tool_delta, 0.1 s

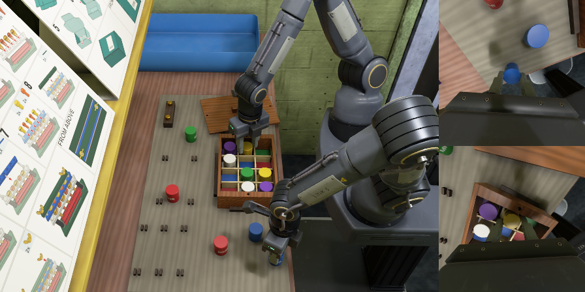R 84 978 909, 0 100 0, 87 0 48, 41. L 145 985 552, 0 100 0, 52 0 86, 35. Base. Camera 1050, 0 73 68, 100 0 0

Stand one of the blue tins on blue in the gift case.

R501499470500500499500 L519512466500500500466 B500500500
